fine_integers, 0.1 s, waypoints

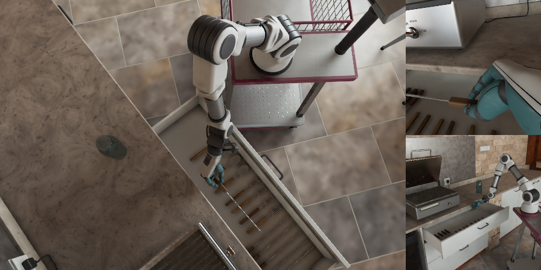R 770 -337 840, 53 37 -77, 58 -81 1, 3, tips 17 35 124, 18 60 126, 7 45 62, -10 43 56. Camera 835 -407 2070, -20 1 -98, 4 100 1
76994,-33686,83952,-26405,-8510,-9649,256,1668,3500,12393,1794,6018,12551,652,4494,6234,-996,4332,5600

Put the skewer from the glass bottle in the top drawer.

76925,-33822,79422,-26448,-8609,-9487,0,1956,5394,11688,1947,4024,11735,650,4500,6234,-992,4196,5633
